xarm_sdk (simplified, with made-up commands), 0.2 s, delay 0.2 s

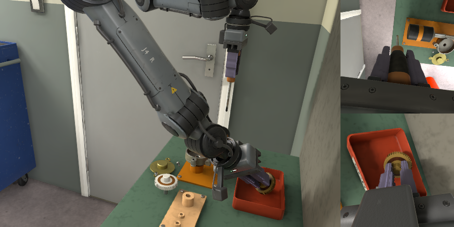R 512 -1 43, 58 50 -64, 79 -16 59, 15. L 379 219 239, 0 1 -100, -4 -100 -1, 28. Base. Camera 505 -635 461, -32 86 -40, 93 36 5
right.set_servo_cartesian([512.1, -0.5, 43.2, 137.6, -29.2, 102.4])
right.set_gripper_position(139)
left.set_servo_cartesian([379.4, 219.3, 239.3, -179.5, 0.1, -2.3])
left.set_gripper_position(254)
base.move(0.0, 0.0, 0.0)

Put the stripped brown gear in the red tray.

right.set_servo_cartesian([512.2, -0.3, 43.4, 137.6, -29.2, 102.9])
right.set_gripper_position(248)
left.set_servo_cartesian([379.5, 219.4, 239.6, -179.5, 0.1, -2.3])
left.set_gripper_position(0)
base.move(0.1, 0.1, 0.0)
